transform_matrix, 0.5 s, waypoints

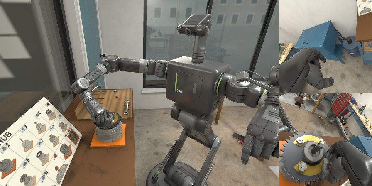R 470 -258 121, 1 0 -100, -17 98 0, 7, tips 17 30 107, 18 61 108, 6 44 74, -10 40 66, -21 39 60. L 360 358 301, 0 -1 -100, -100 1 0, 33, tips 15 -14 124, 15 -80 125, 6 -43 74, -10 -40 66, -21 -39 60. Base. Camera 774 378 617, -62 -66 -43, -73 68 0
right matrix: -0.985 -0.174 0.009 0.470 -0.174 0.985 0.001 -0.258 -0.009 -0.001 -1.000 0.121; gripper: 0.007; thumb: 0.017 0.030 0.107; index: 0.018 0.061 0.108; middle: 0.006 0.044 0.074; ring: -0.010 0.040 0.066; little: -0.021 0.039 0.060
left matrix: -0.007 -1.000 0.001 0.360 -1.000 0.007 -0.008 0.358 0.008 -0.001 -1.000 0.301; gripper: 0.033; thumb: 0.015 -0.014 0.124; index: 0.015 -0.080 0.125; middle: 0.006 -0.043 0.074; ring: -0.010 -0.040 0.066; little: -0.021 -0.039 0.060
base: 0.000 0.000 0.000

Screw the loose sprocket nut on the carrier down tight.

right matrix: -0.995 -0.103 0.008 0.471 -0.103 0.995 -0.001 -0.257 -0.008 -0.002 -1.000 0.120; gripper: 0.000; thumb: 0.021 0.055 0.092; index: 0.023 0.037 0.092; middle: 0.006 0.044 0.071; ring: -0.010 0.040 0.064; little: -0.020 0.039 0.057
left matrix: -0.008 -1.000 0.001 0.361 -1.000 0.008 -0.008 0.359 0.008 -0.001 -1.000 0.301; gripper: 0.032; thumb: 0.014 -0.013 0.124; middle: 0.007 -0.043 0.074
base: 0.001 0.000 0.001
